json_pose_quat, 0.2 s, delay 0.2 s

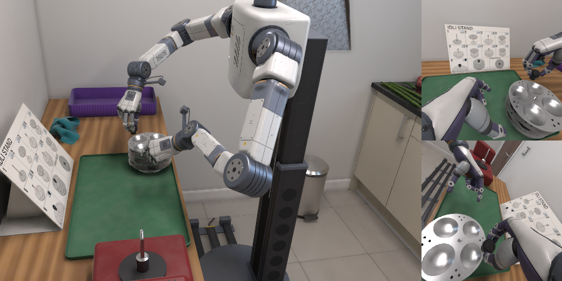R 465 -177 175, 1 -1 -100, 42 91 0, 26, tips 15 26 124, 24 67 125, 5 66 125, -10 43 56, -22 42 51. L 386 -7 147, 7 -64 -77, -99 -11 0, 61, tips 15 5 124, 15 -98 125, 6 -44 74, -10 -41 66, -22 -39 60. Base. Camera 466 1201 862, -20 -86 -48, -98 19 6
{"right": {"position": [0.465, -0.177, 0.175], "rotation": [0.004, 0.214, 0.977, -0.002], "gripper": 0.026, "thumb": [0.015, 0.026, 0.124], "index": [0.024, 0.067, 0.125], "middle": [0.005, 0.066, 0.125], "ring": [-0.010, 0.043, 0.056], "little": [-0.022, 0.042, 0.051]}, "left": {"position": [0.386, -0.007, 0.147], "rotation": [0.227, 0.701, -0.626, 0.255], "gripper": 0.061, "thumb": [0.015, 0.005, 0.124], "index": [0.015, -0.098, 0.125], "middle": [0.006, -0.044, 0.074], "ring": [-0.010, -0.041, 0.066], "little": [-0.022, -0.039, 0.060]}, "base": [0.000, 0.000, 0.000]}

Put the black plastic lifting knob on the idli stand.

{"right": {"position": [0.409, -0.160, 0.174], "rotation": [0.001, 0.098, 0.995, 0.001], "gripper": 0.011, "thumb": [0.016, 0.045, 0.119], "index": [0.022, 0.056, 0.122], "middle": [0.005, 0.058, 0.122], "little": [-0.021, 0.041, 0.051]}, "left": {"index": [0.015, -0.099, 0.125], "little": [-0.021, -0.039, 0.060]}}
